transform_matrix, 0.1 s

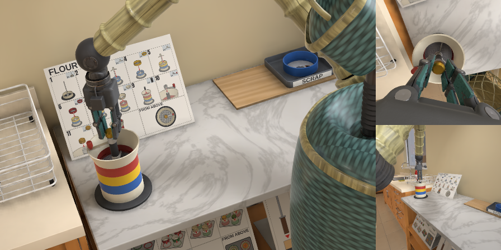R 780 -27 230, 0 0 -100, -91 -42 0, 27. Camera -258 927 1208, 51 -63 -58, -82 -56 -11
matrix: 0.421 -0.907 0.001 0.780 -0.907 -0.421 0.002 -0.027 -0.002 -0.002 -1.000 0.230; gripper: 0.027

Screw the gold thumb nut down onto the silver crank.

matrix: -0.019 -1.000 0.002 0.781 -1.000 0.019 -0.007 -0.029 0.007 -0.002 -1.000 0.232; gripper: 0.021
